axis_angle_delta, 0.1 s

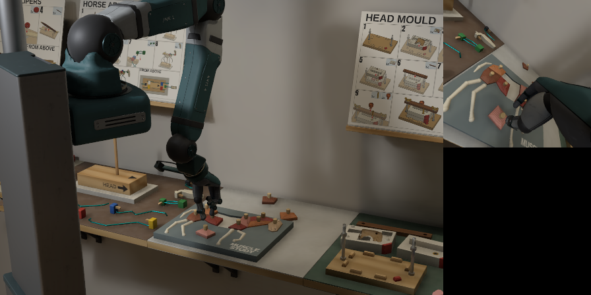R 385 108 82, -4 -6 -100, 94 34 -5, 10, tips 15 29 124, 15 65 125, 6 43 74. Camera -473 -1338 820, 50 80 -31, 84 -54 -2

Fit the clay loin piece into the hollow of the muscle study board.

position: 0.0 -0.2 -0.4; rotation: 0.57 -0.41 -0.71 5.5; gripper: 1.0; index: 0.0 0.0 0.0; middle: 0.0 0.0 0.0
